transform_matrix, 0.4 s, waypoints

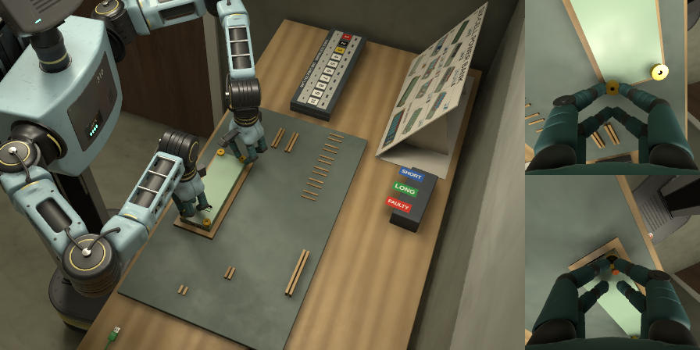R 357 -96 69, 0 -1 -100, -78 63 0, 4, tips 18 -11 129, 19 10 129, -19 14 131, -19 -13 131. L 447 103 62, 0 1 -100, -87 49 1, 13, tips 19 14 131, 19 -15 131, -19 -6 128, -19 6 128. Base. Camera 716 -782 1199, -15 58 -80, 97 25 0
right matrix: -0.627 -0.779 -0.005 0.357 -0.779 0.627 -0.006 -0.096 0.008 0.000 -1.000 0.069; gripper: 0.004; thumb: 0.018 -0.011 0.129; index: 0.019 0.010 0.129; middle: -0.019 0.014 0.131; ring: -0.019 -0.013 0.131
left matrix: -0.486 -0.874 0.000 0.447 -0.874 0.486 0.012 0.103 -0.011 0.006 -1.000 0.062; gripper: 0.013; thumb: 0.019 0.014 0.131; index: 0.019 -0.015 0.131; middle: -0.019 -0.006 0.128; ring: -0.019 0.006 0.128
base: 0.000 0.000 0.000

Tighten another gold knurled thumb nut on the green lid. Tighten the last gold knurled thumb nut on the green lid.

right matrix: -0.997 -0.081 0.004 0.365 -0.081 0.997 0.002 -0.109 -0.004 0.002 -1.000 0.064; gripper: 0.011; thumb: 0.019 -0.014 0.131; index: 0.019 0.013 0.131; ring: -0.019 -0.014 0.131
left matrix: -0.796 -0.605 0.003 0.453 -0.605 0.796 0.011 0.096 -0.009 0.006 -1.000 0.063; gripper: 0.000; thumb: 0.019 0.002 0.126; index: 0.019 0.005 0.123; middle: -0.019 0.002 0.124; ring: -0.019 -0.002 0.123
base: 0.000 0.000 0.001
